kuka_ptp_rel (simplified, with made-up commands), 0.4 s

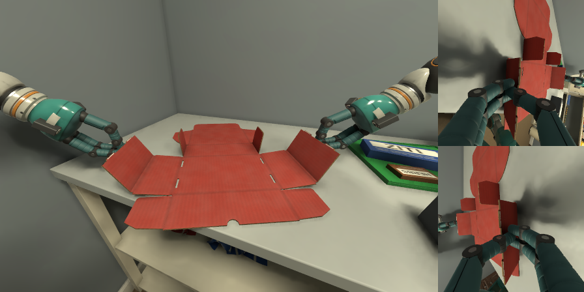R joints 54 65 -49 75 -57 61 -85, 543 -258 896, 17 71 -68, 4 -70 -71, 0, tips 0 -2 140, 12 3 146, -12 3 146. L joints 50 73 -52 92 -59 47 -72, 512 240 895, 26 -69 -68, 6 -69 72, 0, tips 0 -1 142, 12 -2 146, -12 -3 146. Torso joints 481. Base. Head 0 28. Camera 199 0 1064, 88 0 -47, 0 -100 0

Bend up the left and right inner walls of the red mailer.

R: PTP_REL {A1 2.30, A2 0.12, A3 -2.45, A4 4.60, A5 -0.70, A6 -3.35, A7 5.01}
R: SET_thumb({thumb_x 0.0, thumb_y 13.6, thumb_z -8.0})
R: SET_index({index_x 0.0, index_y -11.8, index_z -5.2})
R: SET_middle({middle_x 0.0, middle_y -11.8, middle_z -5.2})
L: PTP_REL {A1 4.54, A2 -0.85, A3 -3.65, A4 2.98, A5 -2.83, A6 -2.53, A7 6.37}
L: SET_thumb({thumb_x 0.0, thumb_y 5.5, thumb_z 2.4})
L: SET_index({index_x 0.0, index_y -4.3, index_z 1.7})
L: SET_middle({middle_x 0.0, middle_y -4.3, middle_z 1.1})
